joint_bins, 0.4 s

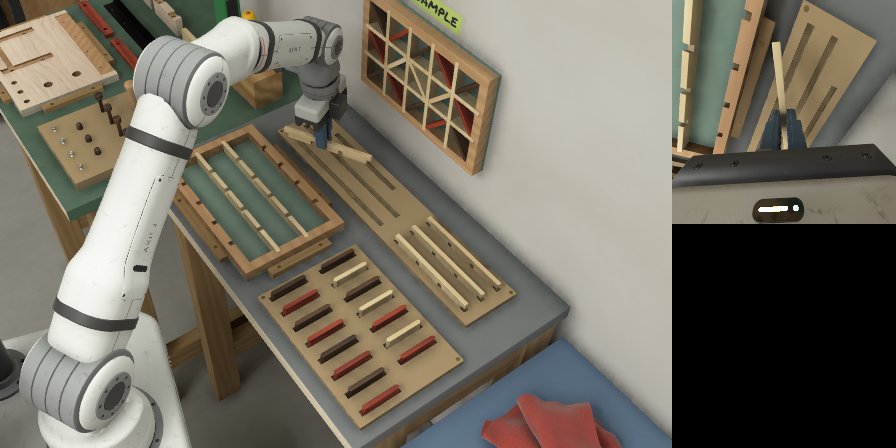R joints -42 42 78 -1 58 90, 542 426 60, 4 1 -100, 73 68 4, 7. Torso joints 480. Camera 195 -602 1049, 23 62 -75, 94 -34 0

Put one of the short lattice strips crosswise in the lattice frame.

114 115 153 129 119 85 0 128
